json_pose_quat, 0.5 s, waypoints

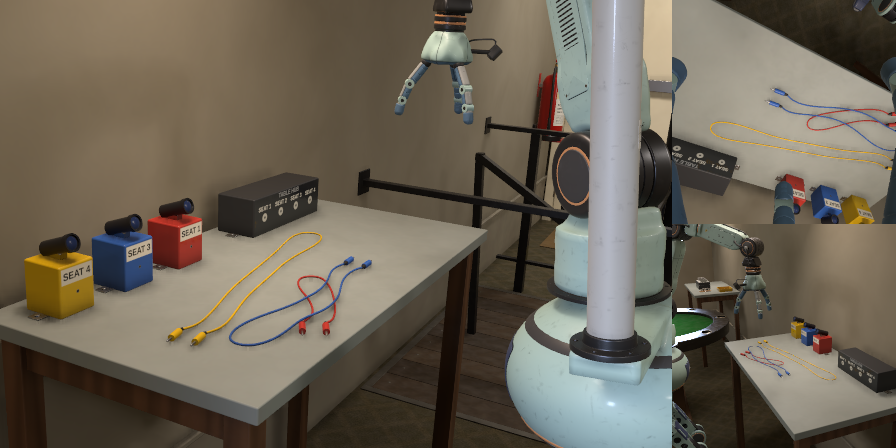R 360 -286 1151, 0 0 -100, 0 100 0, 142, tips 0 -82 147, 71 41 147, -71 41 147. Base. Camera -237 1085 1336, 49 -83 -27, -85 -53 5
{"arm": {"position": [0.360, -0.286, 1.151], "rotation": [0.001, 0.000, 1.000, 0.000], "gripper": 0.142, "thumb": [0.000, -0.082, 0.147], "index": [0.071, 0.041, 0.147], "middle": [-0.071, 0.041, 0.147]}, "base": [0.000, 0.000, 0.000]}

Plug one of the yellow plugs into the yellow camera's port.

{"arm": {"position": [0.360, -0.285, 1.151]}, "base": [0.070, -0.066, 0.059]}
